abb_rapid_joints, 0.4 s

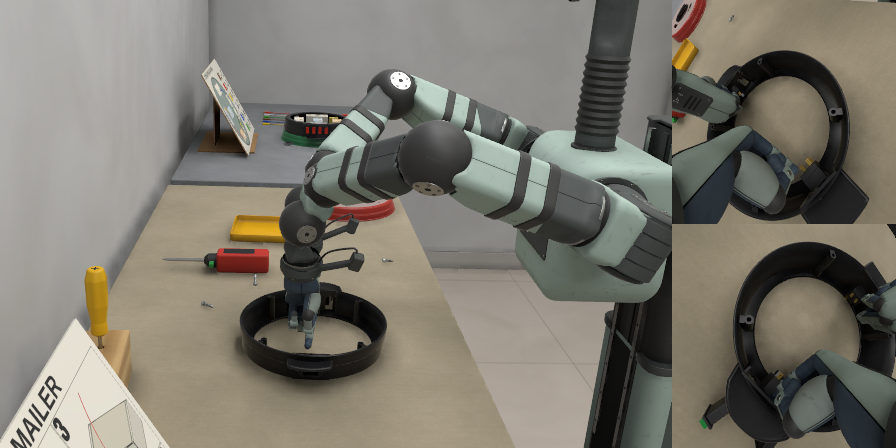R joints 115 6 48 85 56 -27 -98, 489 -115 29, -4 -64 -77, 6 76 -64, 0, tips 18 37 68, 15 38 104, 5 37 62, -8 34 55. L joints 115 10 54 85 51 -29 -104, 495 74 46, 2 47 -88, 4 88 47, 0, tips 18 -37 67, 15 -37 104, 5 -37 62, -9 -34 56. Torso joints 678. Base. Camera 516 1115 611, -5 -94 -33, -100 4 5
T_ROB_R: MoveAbsJ [115.0,6.1,48.0,85.2,56.0,-26.8,-98.2], vmax, fine, tool0;
T_ROB_R: g_MoveTo 0.0;
T_ROB_R: Set_thumb [17.5,37.2,67.5];
T_ROB_R: Set_index [14.8,38.1,103.9];
T_ROB_R: Set_middle [5.0,36.6,62.3];
T_ROB_R: Set_ring [-8.4,33.8,55.0];
T_ROB_L: MoveAbsJ [114.7,10.4,53.7,85.4,50.6,-28.8,-103.7], vmax, fine, tool0;
T_ROB_L: g_MoveTo 0.0;
T_ROB_L: Set_thumb [18.2,-37.3,67.4];
T_ROB_L: Set_index [14.9,-37.4,103.6];
T_ROB_L: Set_middle [4.8,-36.5,62.3];
T_ROB_L: Set_ring [-8.8,-33.6,55.7];
Set_torso [678.2];
Set_base [0.0,0.0,0.0];

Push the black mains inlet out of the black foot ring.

T_ROB_R: MoveAbsJ [116.0,9.2,47.0,88.4,55.4,-25.5,-98.9], vmax, fine, tool0;
T_ROB_R: Set_thumb [17.8,37.0,67.4];
T_ROB_R: Set_index [15.2,36.5,103.2];
T_ROB_R: Set_middle [5.0,37.0,63.2];
T_ROB_R: Set_ring [-8.4,33.5,55.7];
T_ROB_L: MoveAbsJ [114.9,10.8,53.8,86.1,50.6,-28.6,-103.4], vmax, fine, tool0;
T_ROB_L: Set_thumb [18.0,-38.3,67.7];
T_ROB_L: Set_index [14.1,-39.3,104.2];
T_ROB_L: Set_middle [4.8,-36.5,62.2];
T_ROB_L: Set_ring [-8.8,-33.6,55.6];
Set_base [0.0,0.1,0.0];
